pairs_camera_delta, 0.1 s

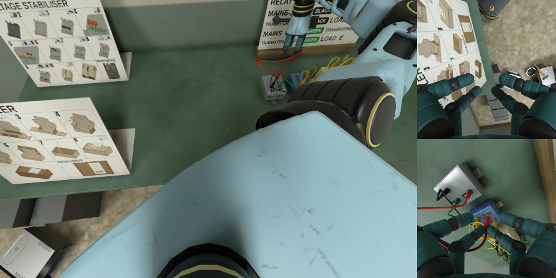R 334 -344 623, 21 51 83, 48 -80 37, 33, tips 19 -24 109, 19 24 109, -19 8 128, -19 -9 130. L -515 64 264, 0 38 92, -14 92 -38, 32, tips 19 24 109, 19 -24 109, -19 -17 131, -19 17 131. Base. Head -40 68. Camera 595, 0 -38 -93

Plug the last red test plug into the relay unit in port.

R: position x=+45 y=+29 z=+23 rotation rx=-3.9 ry=+4.2 rz=-6.2 grip=-1 index index_x=+0 index_y=+0 index_z=+0 middle middle_x=+0 middle_y=-10 middle_z=-5 ring ring_x=-1 ring_y=+10 ring_z=-5 | L: position x=+1 y=+0 z=-1 rotation rx=+0.0 ry=+0.1 rz=+0.0 grip=-1 thumb thumb_x=+0 thumb_y=+0 thumb_z=+0 index index_x=+0 index_y=+0 index_z=+0 middle middle_x=+0 middle_y=+1 middle_z=+0 ring ring_x=+0 ring_y=-1 ring_z=+0 | base forward=+0 left=+0 turn_left=+0.0
